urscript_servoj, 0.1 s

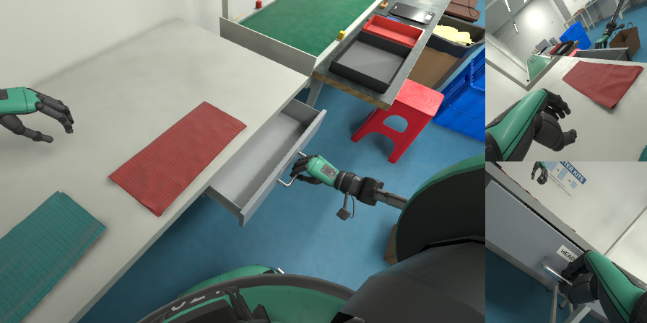R joints -16 54 -19 80 -1 35 39, 388 -336 674, 48 32 -82, 68 45 58, 0, tips 16 41 123, 23 52 125, 4 49 124, -13 53 122, -27 57 109. L joints 64 52 -58 70 114 -69 -70, 566 251 905, 4 -17 -98, -25 95 -17, 30, tips 15 -24 124, 21 -70 125, 4 -69 125, -12 -70 121, -27 -72 109. Torso joints 266. Base. Head -20 52. Camera 115 -25 1306, 50 -21 -84, -34 -94 4
servoj([-0.2743, 0.9402, -0.3319, 1.4034, -0.0180, 0.6107, 0.6784]) # right
rq_move(255) # right
set_thumb([0.016, 0.041, 0.123]) # right
set_index([0.023, 0.052, 0.125]) # right
set_middle([0.004, 0.049, 0.124]) # right
set_ring([-0.013, 0.053, 0.122]) # right
set_little([-0.027, 0.057, 0.109]) # right
servoj([1.1212, 0.9015, -1.0115, 1.2247, 1.9845, -1.2108, -1.2303]) # left
rq_move(175) # left
set_thumb([0.015, -0.024, 0.124]) # left
set_index([0.021, -0.070, 0.125]) # left
set_middle([0.004, -0.069, 0.125]) # left
set_ring([-0.012, -0.070, 0.121]) # left
set_little([-0.027, -0.072, 0.109]) # left
set_torso([0.266])
set_base([0.000, 0.000, 0.0000])
set_head([-0.3492, 0.8994])

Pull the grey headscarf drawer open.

servoj([-0.3546, 0.9581, -0.2818, 1.4095, 0.0118, 0.6521, 0.6612]) # right
set_thumb([0.019, 0.066, 0.111]) # right
set_index([0.019, 0.034, 0.117]) # right
set_middle([0.004, 0.045, 0.122]) # right
set_ring([-0.012, 0.048, 0.120]) # right
set_little([-0.026, 0.051, 0.108]) # right
servoj([1.1201, 0.9054, -1.0114, 1.2328, 1.9838, -1.2083, -1.2268]) # left
set_ring([-0.012, -0.069, 0.121]) # left
set_base([0.000, 0.000, 0.0005])
